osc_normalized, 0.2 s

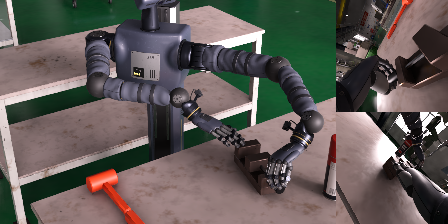R 383 372 39, 6 24 -97, 20 95 25, 30, tips 56 104 74, 27 144 97, 6 154 101, -18 145 98, -40 123 85. L 572 614 59, 37 8 -93, -65 73 -20, 25, tips 12 -29 123, 22 -69 125, 4 -69 125, -13 -63 122, -28 -65 109. Camera 1953 729 1064, -83 -29 -48, -32 95 -2

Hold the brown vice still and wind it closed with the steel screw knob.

[-0.001, 0.001, 0.000, 0.000, 0.000, 0.001, 0.39, 0.000, 0.000, 0.000, 0.000, 0.000, 0.000, -0.005, -0.006, 0.005, 0.000, 0.000, 0.000, 0.000, 0.000, 0.000, 0.001, 0.003, 0.002, -0.010, -0.012, -0.002, 0.39, -0.001, 0.018, 0.000, 0.003, -0.025, 0.000, 0.000, -0.024, 0.000, 0.000, -0.025, 0.000, 0.000, -0.025, 0.000]
